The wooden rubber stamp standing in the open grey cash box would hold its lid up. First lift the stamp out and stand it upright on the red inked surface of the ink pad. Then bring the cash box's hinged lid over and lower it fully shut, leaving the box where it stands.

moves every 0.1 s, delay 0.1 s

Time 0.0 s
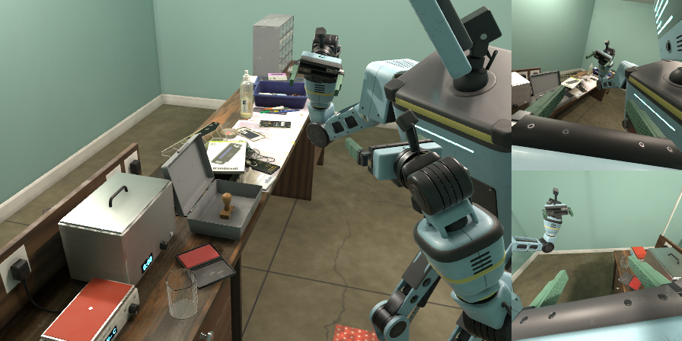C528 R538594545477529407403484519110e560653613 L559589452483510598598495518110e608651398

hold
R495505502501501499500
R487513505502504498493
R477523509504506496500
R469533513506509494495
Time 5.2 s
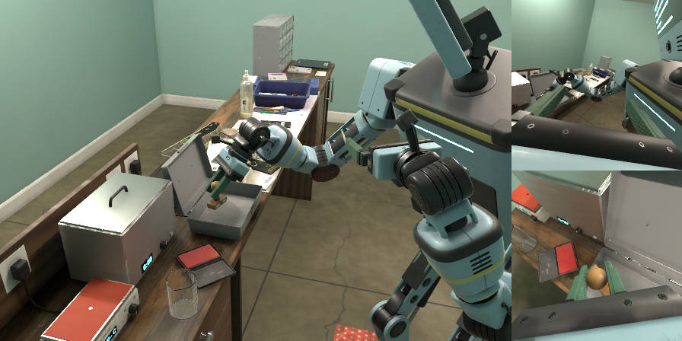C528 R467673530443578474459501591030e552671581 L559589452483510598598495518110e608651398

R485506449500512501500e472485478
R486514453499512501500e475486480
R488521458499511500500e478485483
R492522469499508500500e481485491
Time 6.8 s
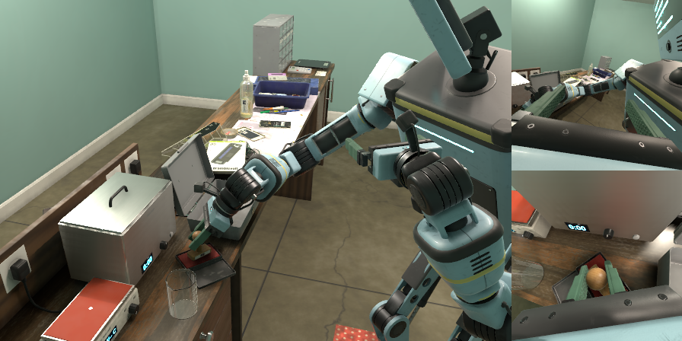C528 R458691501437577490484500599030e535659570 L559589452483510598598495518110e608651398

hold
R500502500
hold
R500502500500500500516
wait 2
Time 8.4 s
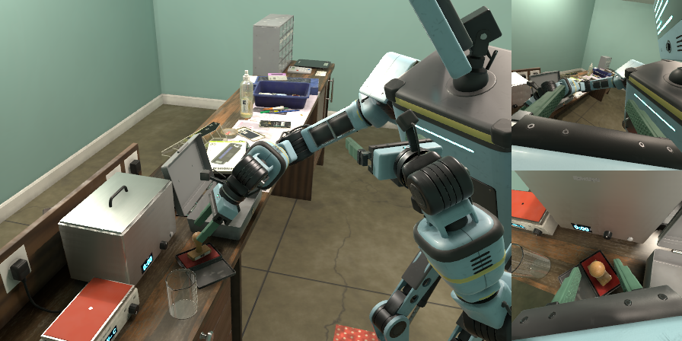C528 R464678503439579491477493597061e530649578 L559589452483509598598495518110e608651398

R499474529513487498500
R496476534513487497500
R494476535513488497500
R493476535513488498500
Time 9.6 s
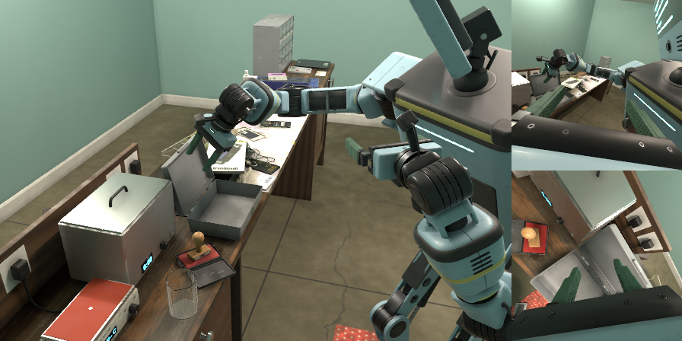C528 R457647547449586506428454551061e530622603 L559589452483509598598495518110e608651398

R485490537513488498500
R485492534512489498500
R488495526509491499500
R491498518506494500500
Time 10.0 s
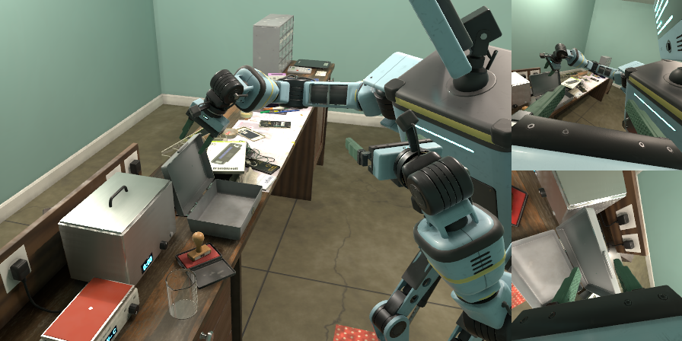C528 R452643562451586513419449528061e532618607 L559589452483510598598495518110e608651398

R495499509503497500500
hold
hold
hold
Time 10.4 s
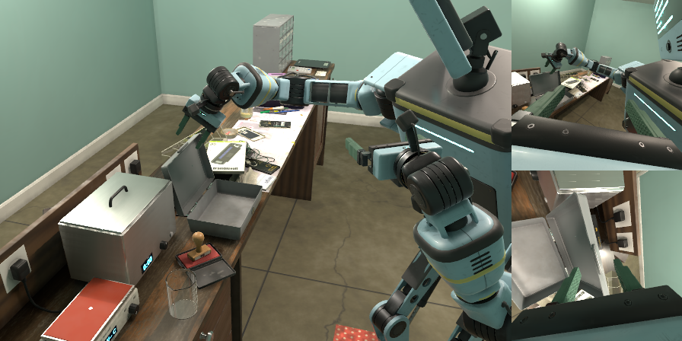C528 R450643565450586514417448523061e533617608 L559589452483510598598495518110e608651398

R493510502
R486521505500500500495
R483527506500499500500
R485526505500499500481
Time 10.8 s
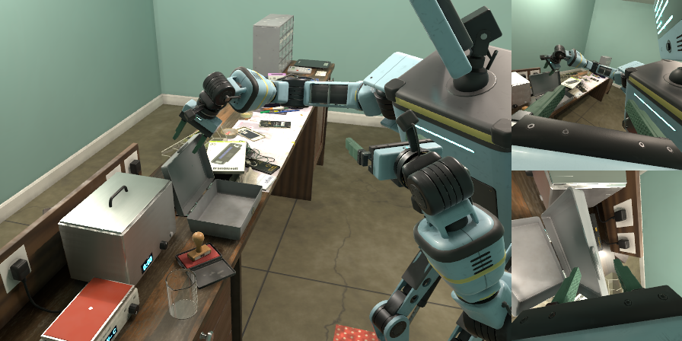C528 R445650567450586514417449523056e532620607 L559589452483510598598495518110e608651398

R494522502
R505515499500500501492
R517504496501500502500
R526495493501500502500
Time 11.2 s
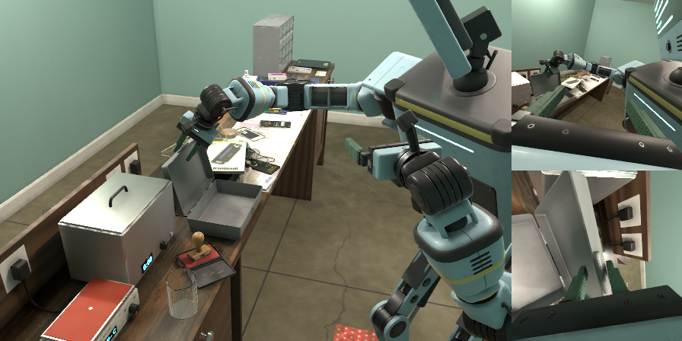C528 R446656567448585514418447523036e534621608 L559589452483510598598495518110e608651398

R531496492501500501500
R532499492500500501500
R532501492500500502500
R533503492501499502500
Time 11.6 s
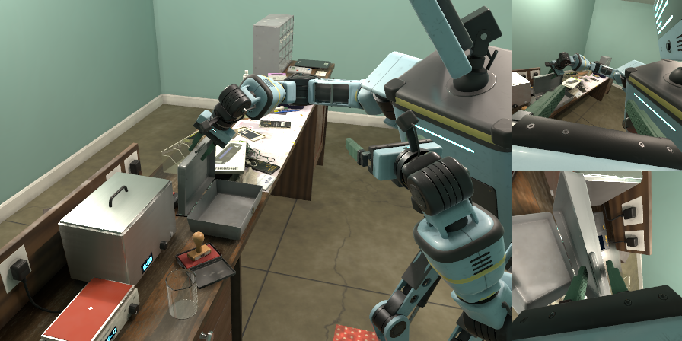C528 R459654564445582515421443522035e539618615 L559589452483509598598495518110e608651398

R534506491501499502500
R536510490500500502515
R537516490501500504500
R536521491502500506522
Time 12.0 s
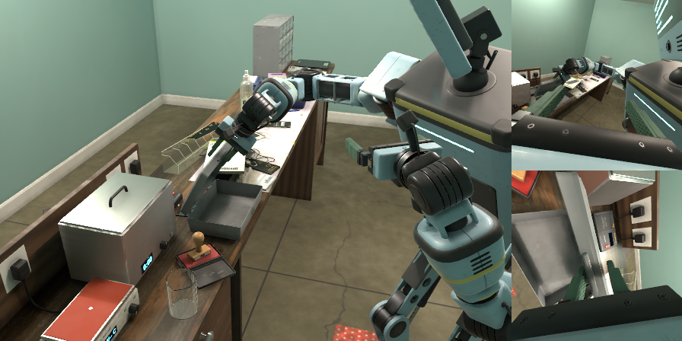C528 R474658559441579516423439521049e543615619 L559589452483510598598495518110e608651398

R532526492501500507500
R529531492501500507500
R524534493502500506500
R520535494501500505500
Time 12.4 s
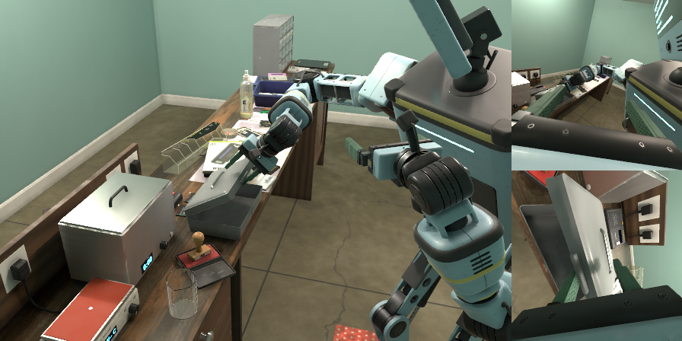C528 R487671556433572518430431519059e545619620 L559589452483510598598495518110e608651398

R514530496501500504500
R511526497
R510519497500500500500e495502495
R510513497e491491495
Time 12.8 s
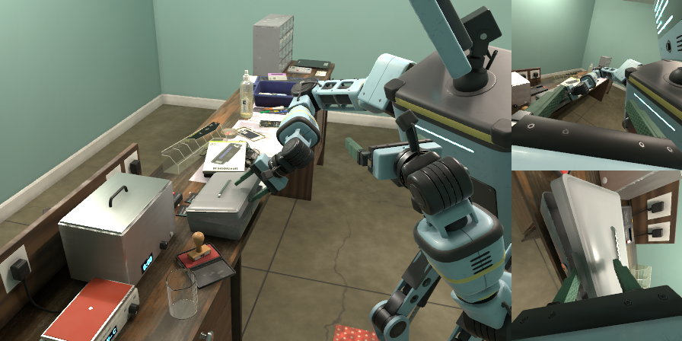C528 R493683554431569519433428518059e544624618 L559589452483510598598495518110e608651398

R508508498e490488494
R508507499e490486495
R511505498e488485492
R515501497500501499514e488486491
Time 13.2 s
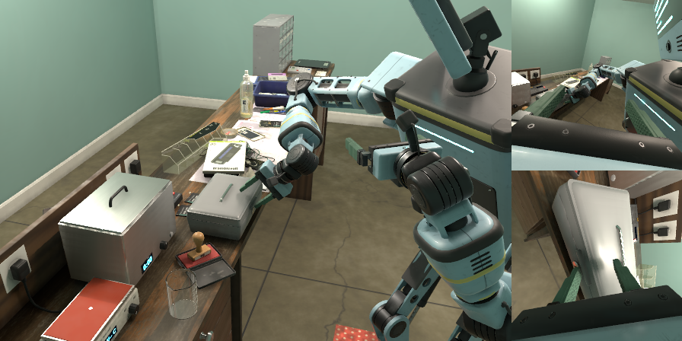C528 R496686553430569519433428518058e539619615 L559589452483510598598495518110e608651398

R513489494e492490494
R508476491500500499518e496492497
R496464490
R486457491500500500505
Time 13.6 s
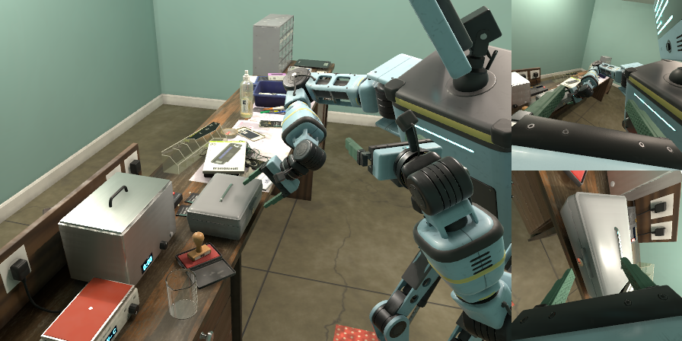C528 R499676550431570519433428518085e537614614 L559589452483510598598495518110e608651398

R487463493
R493473497
R497485499
hold
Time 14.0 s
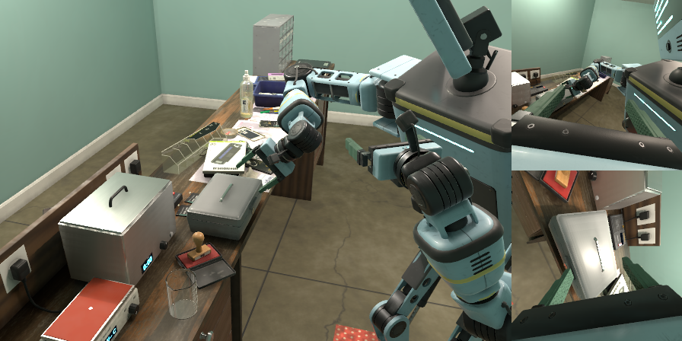C528 R495664548431570519433428518090e537611614 L559589452483509598598495518110e608651398

hold
hold
hold
hold
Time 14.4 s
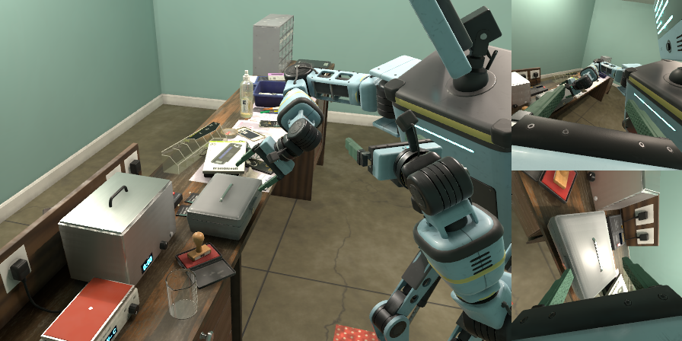C528 R495664548431570519433428518090e537611614 L559589452483510598598495518110e608651398

hold
hold
hold
hold
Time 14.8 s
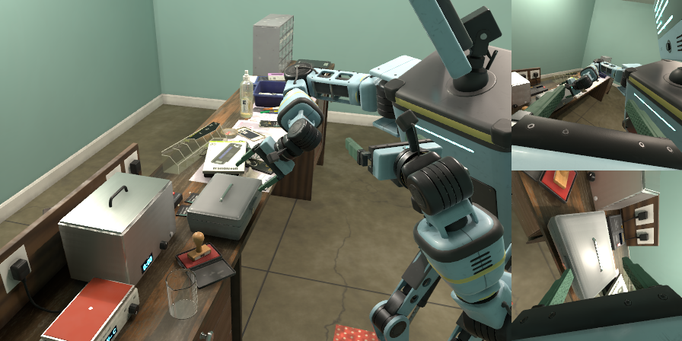C528 R495664548431570519433428518090e537611614 L559589452483510598598495518110e608651398

done
